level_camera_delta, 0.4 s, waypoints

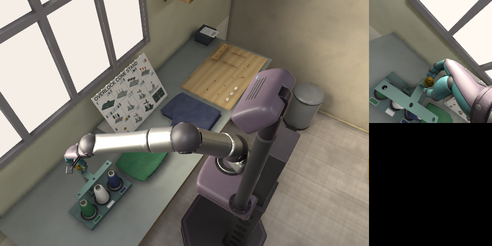R -425 1099 615, 3 100 -2, -90 3 44, 35, tips 15 21 125, 24 70 125, 6 71 125, -10 41 60, -22 40 54. Base. Camera 1363, 1 79 61, 100 -1 0

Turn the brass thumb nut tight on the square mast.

R500498499500396501499t500501500i500501500m500500500r501498504l501499504 B500500500
